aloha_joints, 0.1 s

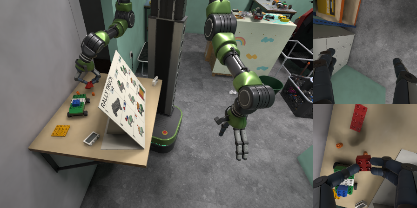R joints -2 -6 100 -32 -68 -125, 473 -259 85, 1 0 -100, -68 73 -1, 21, tips 0 -19 129, 12 19 130, -12 19 130. L joints 27 38 44 0 -101 0, 617 500 106, 31 16 -94, -83 -43 -34, 126, tips 0 75 145, 12 -74 147, -12 -74 147. Torso joints 800. Base. Camera 1073 328 662, -69 -22 -69, -34 94 4
[0.480, 0.658, 0.765, 0.001, -1.767, -0.002, 1.00, 0.000, 0.075, 0.145, 0.012, -0.074, 0.147, -0.012, -0.074, 0.147, -0.040, -0.108, 1.739, -0.556, -1.181, -2.184, 0.17, 0.000, -0.019, 0.129, 0.012, 0.019, 0.130, -0.012, 0.019, 0.130, 0.800, 0.000, 0.000, 0.000]

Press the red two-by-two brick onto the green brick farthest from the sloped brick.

[0.480, 0.657, 0.767, 0.001, -1.768, -0.002, 1.00, 0.000, 0.075, 0.145, 0.012, -0.074, 0.147, -0.012, -0.074, 0.147, -0.052, 0.078, 1.560, -0.643, -1.271, -2.035, 0.05, 0.000, -0.017, 0.128, 0.012, 0.017, 0.130, -0.012, 0.016, 0.130, 0.800, 0.000, 0.000, 0.000]
